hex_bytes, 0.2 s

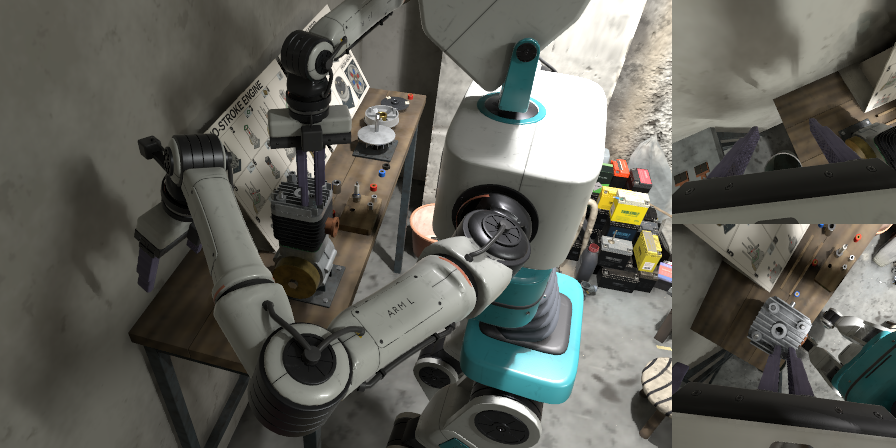R -43 573 747, -1 100 0, 99 1 14, 13. L -261 595 603, -35 91 23, 54 0 84, 93. Base. Camera 824, 0 65 76, 100 0 0

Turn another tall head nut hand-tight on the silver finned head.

8047EF7F380D8037DCD26800800800800800800466800800800
